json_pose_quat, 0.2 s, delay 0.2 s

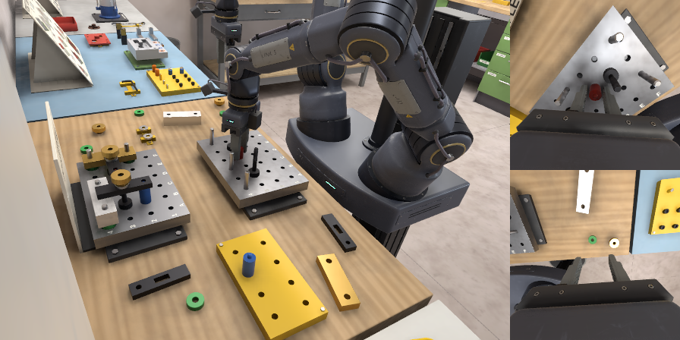R 285 -383 172, 0 0 -100, 0 -100 0, 50. L 380 -70 63, 0 0 -100, -79 -62 0, 29. Base. Camera 733 600 540, -42 -70 -57, -88 46 8
{"right": {"position": [0.285, -0.383, 0.172], "rotation": [0.001, -1.000, -0.001, 0.002], "gripper": 0.050}, "left": {"position": [0.380, -0.070, 0.063], "rotation": [0.002, -0.899, 0.437, -0.001], "gripper": 0.029}, "base": [0.000, 0.000, 0.000]}

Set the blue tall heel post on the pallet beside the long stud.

{"left": {"position": [0.382, -0.066, 0.119], "rotation": [0.002, -0.900, 0.435, -0.001]}}
